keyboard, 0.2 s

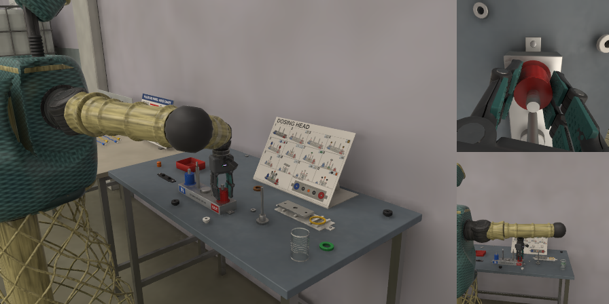R -44 598 1398, -1 100 0, -93 0 -36, 38. Base. Camera 668, -1 30 95, 100 4 0

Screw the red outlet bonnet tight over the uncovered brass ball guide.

> a1 e4 x6
